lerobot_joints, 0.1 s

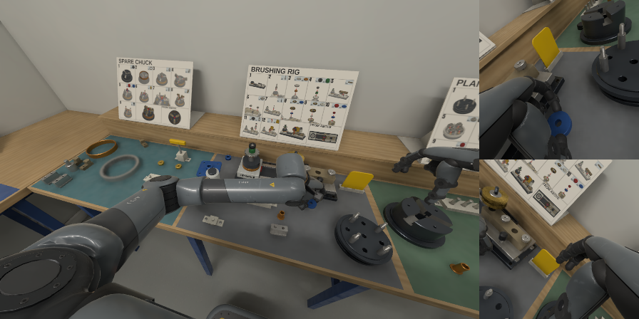R joints 80 118 -76 134 91 -50 31, 500 -341 1085, -1 0 -100, 98 18 -1, 85, tips 16 -4 123, 28 97 125, 6 97 124, -13 40 67. L joints 53 26 -63 106 44 -65 48, 502 -139 900, -16 -14 -98, -77 64 4, 18, tips 16 -22 107, 26 -70 109, 6 -44 65, -13 -41 58. Torso joints 638. Base. Head 15 42. Camera 131 21 1400, 72 19 -67, 26 -97 0
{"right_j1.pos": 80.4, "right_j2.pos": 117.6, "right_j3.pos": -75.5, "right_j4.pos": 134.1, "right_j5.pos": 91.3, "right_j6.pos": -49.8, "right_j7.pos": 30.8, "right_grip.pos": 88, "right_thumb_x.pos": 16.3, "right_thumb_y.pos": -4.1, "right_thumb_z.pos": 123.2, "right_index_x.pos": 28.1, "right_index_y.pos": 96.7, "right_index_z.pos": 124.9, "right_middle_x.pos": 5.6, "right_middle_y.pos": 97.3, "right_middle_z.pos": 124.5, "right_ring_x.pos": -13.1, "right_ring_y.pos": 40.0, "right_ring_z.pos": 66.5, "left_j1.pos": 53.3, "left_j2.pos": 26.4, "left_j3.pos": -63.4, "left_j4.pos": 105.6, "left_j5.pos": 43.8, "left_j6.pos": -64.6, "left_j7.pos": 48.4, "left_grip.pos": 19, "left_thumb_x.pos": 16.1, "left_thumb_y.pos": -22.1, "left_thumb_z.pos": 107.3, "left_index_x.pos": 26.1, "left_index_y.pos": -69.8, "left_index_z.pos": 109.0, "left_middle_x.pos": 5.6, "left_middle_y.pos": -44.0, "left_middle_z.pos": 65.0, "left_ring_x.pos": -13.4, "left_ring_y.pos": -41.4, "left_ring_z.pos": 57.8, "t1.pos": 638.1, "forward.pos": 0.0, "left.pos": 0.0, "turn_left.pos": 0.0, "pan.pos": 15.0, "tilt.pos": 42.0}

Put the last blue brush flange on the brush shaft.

{"right_j1.pos": 80.4, "right_j2.pos": 117.6, "right_j3.pos": -75.5, "right_j4.pos": 134.1, "right_j5.pos": 91.3, "right_j6.pos": -49.9, "right_j7.pos": 30.8, "right_grip.pos": 89, "right_thumb_x.pos": 16.5, "right_thumb_y.pos": -4.5, "right_thumb_z.pos": 123.2, "right_index_x.pos": 28.4, "right_index_y.pos": 96.5, "right_index_z.pos": 124.8, "right_middle_x.pos": 5.6, "right_middle_y.pos": 97.5, "right_middle_z.pos": 124.5, "right_ring_x.pos": -13.3, "right_ring_y.pos": 40.2, "right_ring_z.pos": 66.0, "left_j1.pos": 54.0, "left_j2.pos": 26.5, "left_j3.pos": -62.7, "left_j4.pos": 106.1, "left_j5.pos": 44.7, "left_j6.pos": -65.7, "left_j7.pos": 48.4, "left_grip.pos": 4, "left_thumb_x.pos": 18.2, "left_thumb_y.pos": -32.3, "left_thumb_z.pos": 104.1, "left_index_x.pos": 25.1, "left_index_y.pos": -58.7, "left_index_z.pos": 104.1, "left_middle_x.pos": 5.6, "left_middle_y.pos": -45.0, "left_middle_z.pos": 63.5, "left_ring_x.pos": -13.3, "left_ring_y.pos": -41.9, "left_ring_z.pos": 57.4, "t1.pos": 638.1, "forward.pos": 0.0, "left.pos": 0.0, "turn_left.pos": 0.0, "pan.pos": 15.0, "tilt.pos": 42.0}
